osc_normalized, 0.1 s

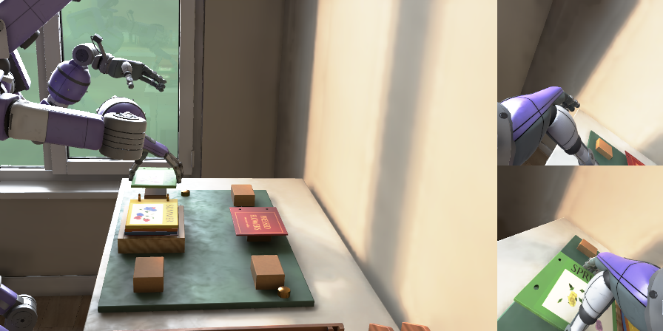R 493 24 84, 3 0 -100, 98 -18 3, 96, tips 17 -20 119, 21 112 121, 4 111 121, -13 111 120. L 504 267 309, 39 -80 -45, -90 -44 0, 96, tips 15 12 123, 21 -106 124, 4 -106 125, -13 -107 122. Base. Camera 262 -1482 625, 30 90 -31, 95 -30 5

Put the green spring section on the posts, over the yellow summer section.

[-0.022, -0.106, 0.054, 0.000, 0.000, 0.000, -1.00, -0.004, -0.011, 0.001, 0.000, 0.007, 0.000, 0.000, 0.000, 0.000, 0.000, 0.000, 0.000, 0.000, 0.000, 0.000, 0.000, 0.000, 0.000, -1.00, 0.000, 0.000, 0.000, 0.000, 0.000, 0.000, 0.000, 0.000, 0.000, 0.000, 0.000, 0.000, 0.000, 0.000, 0.000]
